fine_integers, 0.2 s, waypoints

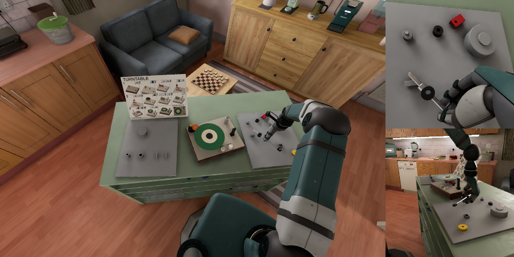R 614 81 62, -59 13 -80, 78 -17 -60, 3, tips 15 38 125, 23 57 125, 7 55 125. Base. Head 32 58. Camera -1 209 903, 45 28 -85, 53 -85 0
61439,8077,6235,-20156,-16230,5397,301,1504,3810,12453,2331,5685,12458,651,5536,12524,0,0,0,5584,10118

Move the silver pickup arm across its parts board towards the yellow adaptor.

60273,6169,5735,-19050,-17820,5930,13,1468,4819,12139,2292,5324,12406,617,4978,12347,7,0,8,5613,10122
